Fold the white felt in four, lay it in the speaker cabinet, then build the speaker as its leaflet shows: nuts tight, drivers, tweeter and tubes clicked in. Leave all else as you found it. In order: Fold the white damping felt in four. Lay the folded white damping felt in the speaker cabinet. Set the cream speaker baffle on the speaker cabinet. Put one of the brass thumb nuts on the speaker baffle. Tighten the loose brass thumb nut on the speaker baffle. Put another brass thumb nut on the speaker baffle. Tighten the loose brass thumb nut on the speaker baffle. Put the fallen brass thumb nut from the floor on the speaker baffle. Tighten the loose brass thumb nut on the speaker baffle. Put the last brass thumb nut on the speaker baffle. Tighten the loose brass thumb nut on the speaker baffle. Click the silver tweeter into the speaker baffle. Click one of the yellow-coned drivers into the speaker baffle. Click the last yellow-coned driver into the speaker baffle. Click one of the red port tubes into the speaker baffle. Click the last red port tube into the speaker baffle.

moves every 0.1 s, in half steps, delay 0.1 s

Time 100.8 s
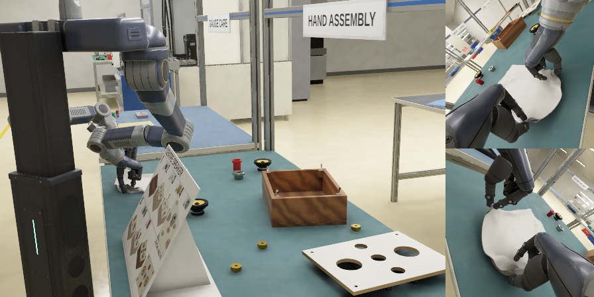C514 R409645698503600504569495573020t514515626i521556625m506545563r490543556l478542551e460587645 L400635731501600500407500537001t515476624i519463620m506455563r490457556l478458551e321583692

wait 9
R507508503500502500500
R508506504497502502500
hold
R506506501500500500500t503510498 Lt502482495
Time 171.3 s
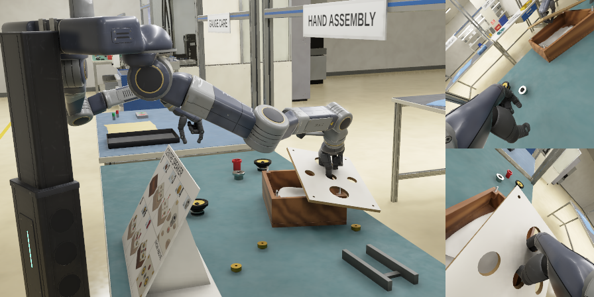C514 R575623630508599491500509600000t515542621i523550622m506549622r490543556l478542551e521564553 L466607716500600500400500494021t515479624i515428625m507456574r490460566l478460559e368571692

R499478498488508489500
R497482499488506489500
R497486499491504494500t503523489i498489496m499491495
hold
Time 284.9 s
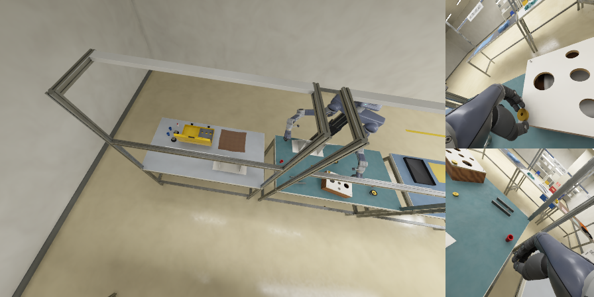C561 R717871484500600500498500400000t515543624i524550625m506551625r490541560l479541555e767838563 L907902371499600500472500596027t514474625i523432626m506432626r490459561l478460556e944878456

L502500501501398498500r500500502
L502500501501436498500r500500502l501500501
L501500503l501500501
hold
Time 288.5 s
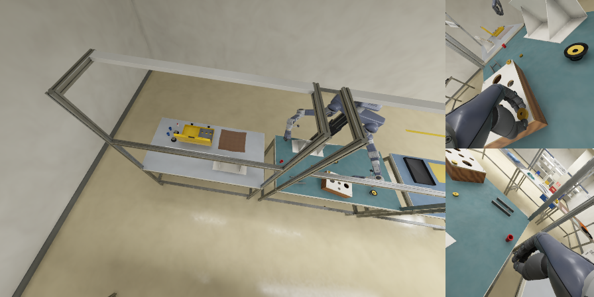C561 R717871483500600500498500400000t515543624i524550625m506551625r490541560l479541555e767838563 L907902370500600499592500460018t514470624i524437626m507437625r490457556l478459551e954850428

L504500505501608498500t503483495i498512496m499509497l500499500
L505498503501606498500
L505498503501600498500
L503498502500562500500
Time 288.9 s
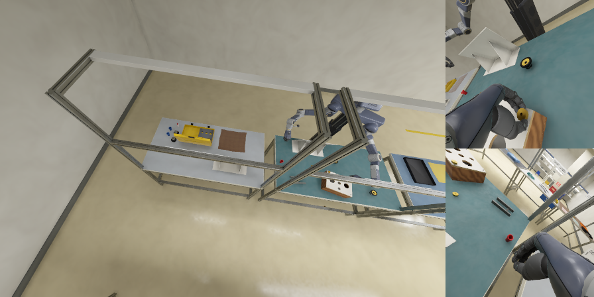C561 R717871483500600500498500400000t515543624i524550625m506551625r490541560l479541555e767838563 L907902371499600500534500406018t514470624i524437626m506438625r490457556l478458551e937839414

L505498503500522500500
hold
hold
Lt502486497i499508498m500505498
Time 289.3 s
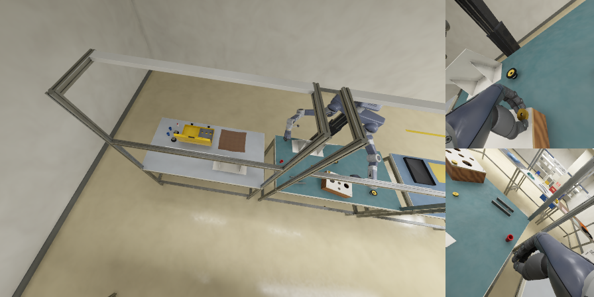C561 R717871484500600500498500400000t515543624i524550625m506551625r490541560l479541555e767838563 L907902371499600500506501400018t514471625i524438626m506439625r490457556l478458551e932838412

L504500501498490499500t501495499i500503499m500502499e501494498
L504500501498452499500t500501500i500499500m500499500
L506500502498414499500t500502500i500498500m500498500
L505500503500394500500t501503500i500497500m500498500e575536539
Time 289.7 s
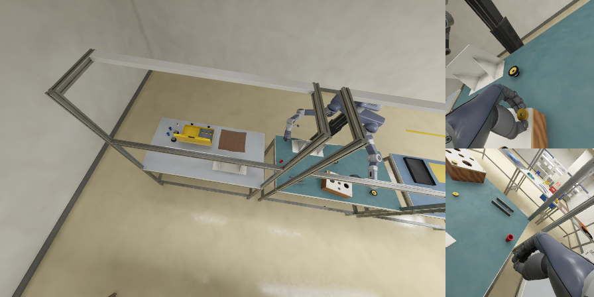C561 R717871484500600500498500400000t515543624i524550625m506551625r490541560l479541555e767838563 L907902371500600500520500402020t513472625i524437626m506437626r490457556l478458551e935838413

L502500501499390502500t501504500i500496500m500498500
L500500500499390502500t501502500m500499499
L500498500501390503500e572556580
L500496500499390502500
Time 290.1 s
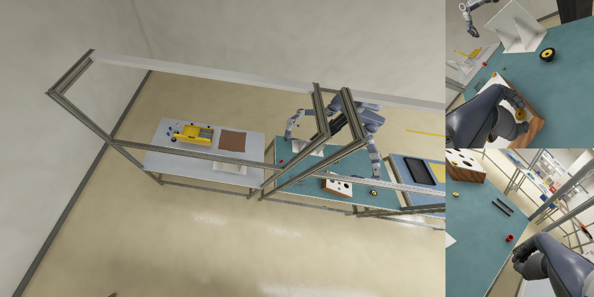C561 R717870483500600500498500400000t515543624i524550625m506551625r490541560l479541555e767838563 L908903371501600500583499445028t514476625i524433626m506433626r490457556l478458551e951848425

L499496502499390502500
L499496502498390503500m500502499e530556594
L500496500498390503500
L499498502499392502500m500501500
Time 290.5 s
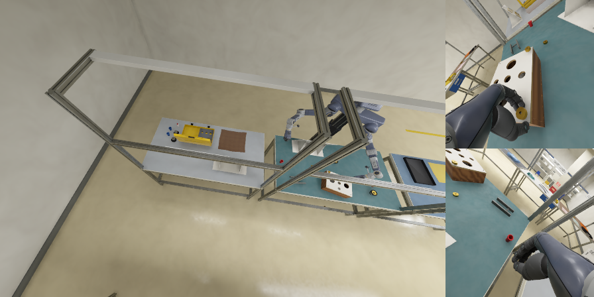C561 R717870483500600500498500400000t515543624i524550625m506551625r490541560l479541555e767838563 L908903371501600500597499523028t515475625i524432626m506432625r490457556l478458551e962860444

L499498502499392502500
L500498500500392500500
L500498500500392500500m500499500r500501501l500501501
L500498500500394500500r500501502l501503503
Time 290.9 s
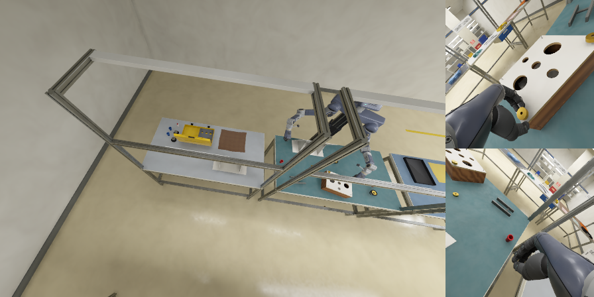C561 R717871484500600500498500400000t515543624i524550625m506551625r490541560l479541555e767838563 L907902371500600501550500587028t515475625i524432626m506433625r490457556l478458551e958871458

L502498501500392500500t500499500r500502506l501503504e443526482
L502500501501392498500r500501504l501501505
L502502501501392498500r500503504l500500504e448498437
L502502501501392498500r500502503l500500502
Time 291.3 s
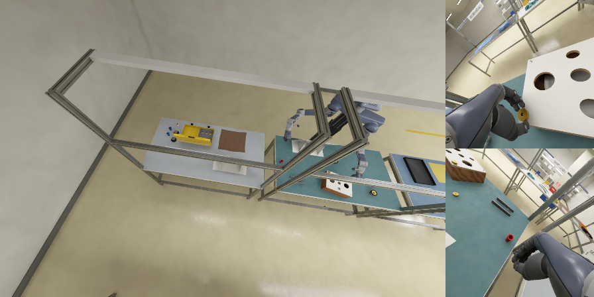C561 R717871483500600500498500400000t515543624i524550625m506551625r490541560l479541555e767838563 L907902371499600500472500596027t515475625i524432626m506432625r490459561l479461555e945877456

L502500501501400498500r500501503l500500502
L501498503502436497500
Ll500500502
Lr500499501
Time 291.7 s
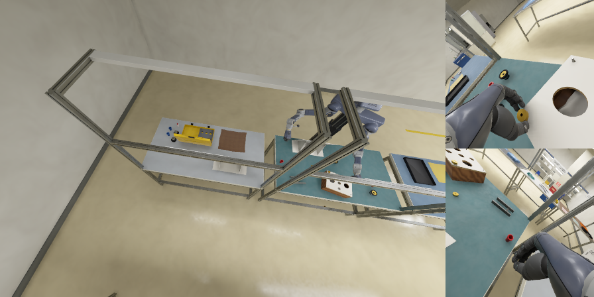C561 R717871483500600500498500400000t515543624i524550625m506551625r490541560l479541555e767838563 L907902371499600499418500558027t515475625i524432626m506432625r490461564l478461558e935875443

Lr500499501
L502500501500500500500t500494499i500505499m500504500r500499502l501500501
Lt500493500i500506500
Lt500498500m500504500r500500501
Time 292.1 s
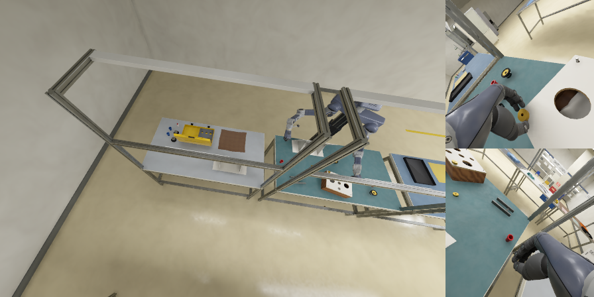C561 R717870484500600500498500400000t515543624i524550625m506551625r490541560l479541555e767838563 L907902371500600500417500556026t515474625i524433625m506433625r490460565l478461559e935875443

Li500504500m500505500
Li500500499
Lm500505500
Lt501491498i499504499m500501499r500500499l500500499
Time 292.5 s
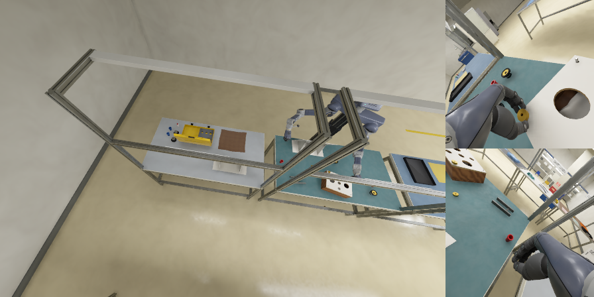C561 R717871484500600500498500400000t515543624i524550625m506551625r490541560l479541555e767838563 L907902371500600500417500556021t514474625i524437626m506438625r490460566l479461560e934875443

Lt502484496i499508499m500503498r500500497l500500497
Lt502486497i499506499m500502498
Lt502486496i499506498m500504498r500500497
Li499507498m500505498r500500497l501499498
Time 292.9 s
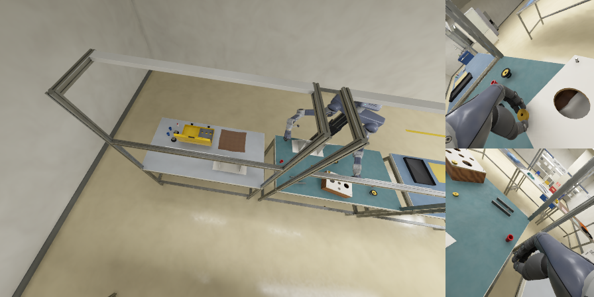C561 R717871484500600500498500400000t515543624i524550625m506551625r490541560l479541555e767838563 L907902371500600500417500556019t514472625i524438626m506438625r490460564l479461557e934875443

Lr500500497l501499498
L504500501500508500500r500500497l501499498e509496501
L504500501500544500500r500500497l500500498e530506527
L502500501502584501500t502485496l500500498
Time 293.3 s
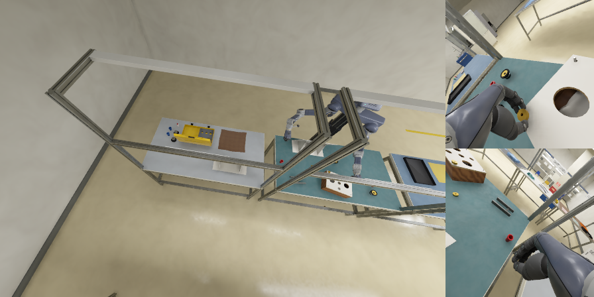C561 R717871484500600500498500400000t515543624i524550625m506551625r490541560l479541555e767838563 L907902371500600500421500562018t514472624i524438625m506439625r490460560l479460555e935874443

L502500501502602501500t502483496i498508498r500499497l500500498e550516569
L502500501499606502500t502482495i498509497m500505498l500500498
L502500501499606502500t502481495i498510497m500506498l500499498e554494550
L502500501500606500500m500506497r499499499
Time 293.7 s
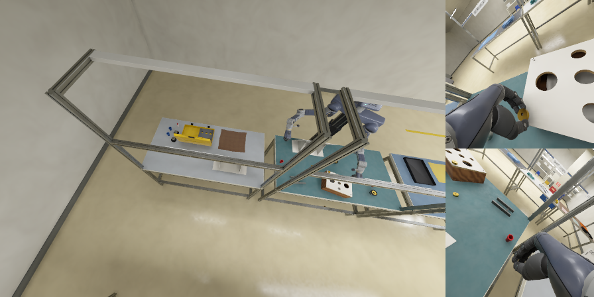C561 R717870484500600500498500400000t515543624i524550625m506551625r490541560l479541555e767838563 L907902371500600500485500599018t515471624i524437626m506439625r491459557l479460552e945877456

L501502503500606500500
L502502504499606502500t501483495i498511496r499499499
L502502504501606503500
L502502504502606501500
